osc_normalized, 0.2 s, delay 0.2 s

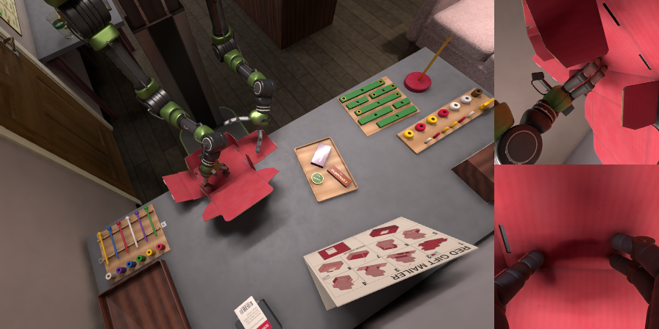R 573 -119 800, 11 4 -99, -22 98 2, 65, tips 0 -42 145, 12 40 146, -12 40 147. L 489 60 881, 11 -90 -42, 73 36 -59, 126, tips 0 94 134, 12 -93 135, -12 -93 135. Base. Camera 1036 -99 1813, -41 11 -91, 49 86 -11

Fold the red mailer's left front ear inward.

[0.000, 0.000, 0.000, 0.000, 0.000, 0.000, -0.02, 0.000, 0.000, 0.000, 0.000, 0.000, 0.000, 0.000, 0.000, 0.000, 0.040, -0.021, -0.002, 0.007, -0.214, -0.098, -1.00, 0.000, 0.000, 0.000, 0.000, 0.000, 0.000, 0.000, 0.000, 0.000, 0.000, 0.000, 0.000]
